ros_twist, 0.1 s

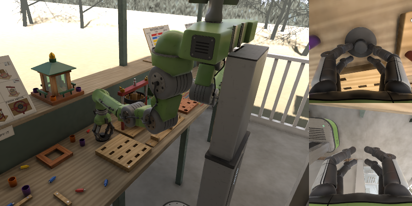R 113 -583 114, 0 -1 -100, 10 -99 1, 19, tips 19 -18 146, 18 17 146, -18 18 147, -18 -17 147. L 565 56 28, 0 0 -100, -26 -96 0, 35, tips 19 25 146, 18 -26 146, -18 -26 146, -18 26 146. Base. Camera -241 814 785, 47 -76 -44, -84 -54 5

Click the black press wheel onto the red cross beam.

right_twist: {linear: {x: 0.000, y: 0.000, z: 0.000}, angular: {x: 0.00, y: 0.00, z: 0.00}}
right_gripper: {position: 0.019}
right_thumb: {thumb_x: 0.000, thumb_y: 0.000, thumb_z: 0.000}
right_index: {index_x: 0.000, index_y: 0.000, index_z: 0.000}
right_middle: {middle_x: 0.000, middle_y: 0.000, middle_z: 0.000}
right_ring: {ring_x: 0.000, ring_y: 0.000, ring_z: 0.000}
left_twist: {linear: {x: 0.000, y: 0.000, z: 0.000}, angular: {x: 0.00, y: 0.00, z: 0.00}}
left_gripper: {position: 0.015}
left_thumb: {thumb_x: 0.000, thumb_y: -0.022, thumb_z: 0.000}
left_index: {index_x: 0.000, index_y: 0.020, index_z: 0.000}
left_middle: {middle_x: 0.000, middle_y: 0.022, middle_z: 0.000}
left_ring: {ring_x: 0.000, ring_y: -0.018, ring_z: 0.000}
cmd_vel: {linear: {x: 0.000, y: 0.000}, angular: {z: 0.00}}
